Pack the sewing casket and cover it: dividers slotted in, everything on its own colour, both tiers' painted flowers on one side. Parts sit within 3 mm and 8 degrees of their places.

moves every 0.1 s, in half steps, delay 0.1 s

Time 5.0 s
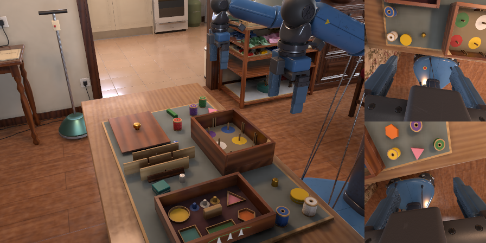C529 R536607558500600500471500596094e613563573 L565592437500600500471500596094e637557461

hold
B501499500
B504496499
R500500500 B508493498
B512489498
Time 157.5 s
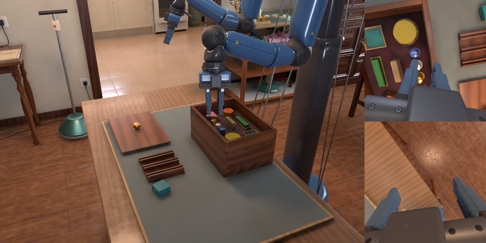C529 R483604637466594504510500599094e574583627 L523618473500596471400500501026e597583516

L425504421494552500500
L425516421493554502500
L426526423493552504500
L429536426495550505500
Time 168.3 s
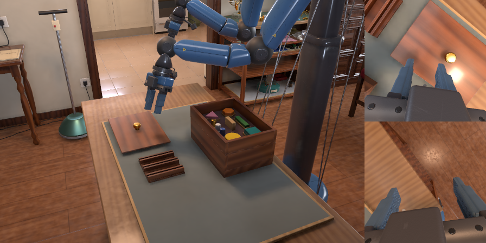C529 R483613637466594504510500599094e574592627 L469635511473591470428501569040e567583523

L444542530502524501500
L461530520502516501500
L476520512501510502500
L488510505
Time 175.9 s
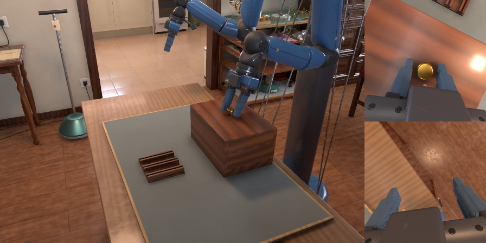C529 R483613637467594504510500599094e574592627 L538622482467591476441500581043e627590529

L502466499501500498540
L502448494501500498540
L503436482500500500540
L507436460500500500540
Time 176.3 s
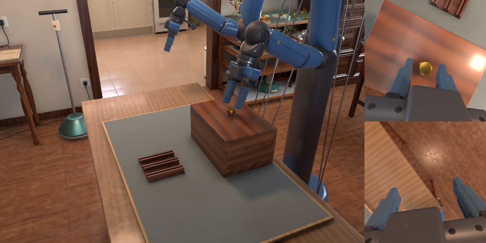C529 R483613637466594504510500599094e574592627 L539613481468592476441500581043e624591528

L512440443500500500540
L513452439500500500534
L510468449
L508480463
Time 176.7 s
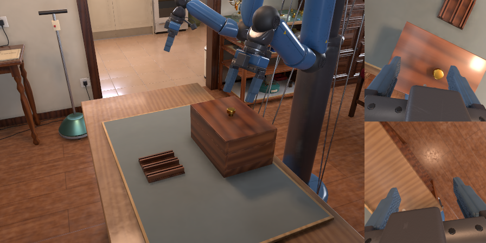C529 R483613637466594504510500599094e574592627 L541601469467592476441500581083e614593524

L506488477
L503494490
hold
hold
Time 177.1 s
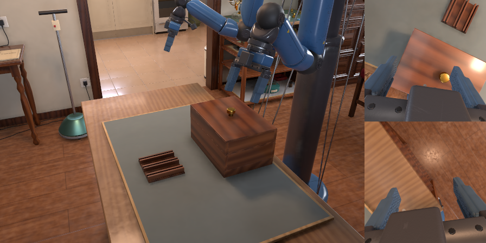C529 R483613637466594504510500599094e574592627 L542599465468592476441500581094e610593521

hold
hold
hold
hold
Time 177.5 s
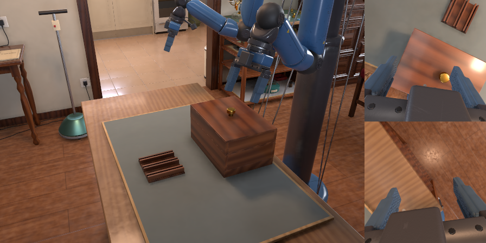C529 R483613637466594504510500599094e574592627 L542599465468592476441500581094e610593521

hold
hold
hold
hold
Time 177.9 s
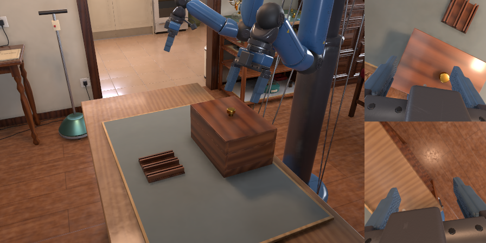C529 R483613637466594504510500599094e574592627 L542599465468592476441500581094e610593521

done
